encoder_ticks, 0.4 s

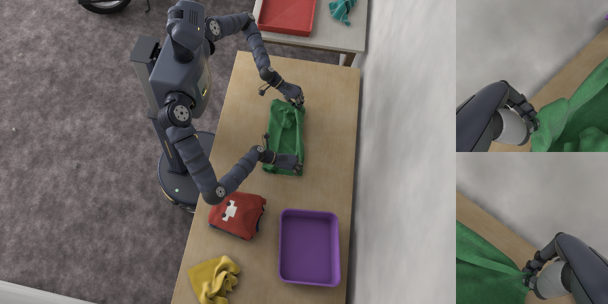R joints 50 42 -91 104 -21 -60 99, 582 -141 835, 52 3 -85, 85 5 52, 0, tips 15 37 124, 21 49 125, 7 50 126, -13 47 121, -28 49 109. L joints 36 55 -68 121 -7 -46 73, 526 155 889, 44 -14 -89, -84 27 -46, 0, tips 15 -45 122, 17 -59 126, 4 -55 125, -13 -50 122, -27 -52 109. Torso joints 718. Base. Camera 469 -887 2382, -13 43 -89, 97 24 -2
2622,2527,1016,3231,1805,1360,3178,0,15,37,124,21,49,125,7,50,126,-13,47,121,-28,49,109,2453,2678,1278,3421,1964,1527,2874,0,15,-45,122,17,-59,126,4,-55,125,-13,-50,122,-27,-52,109,718,0,0,2048

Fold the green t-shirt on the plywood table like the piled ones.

2562,2524,1010,3216,1642,1336,3260,0,20,72,106,19,30,116,5,39,120,-13,47,121,-28,50,109,2299,2666,1299,3437,1681,1501,3025,0,19,-71,108,19,-37,117,4,-47,120,-13,-50,122,-27,-52,109,718,0,0,2048
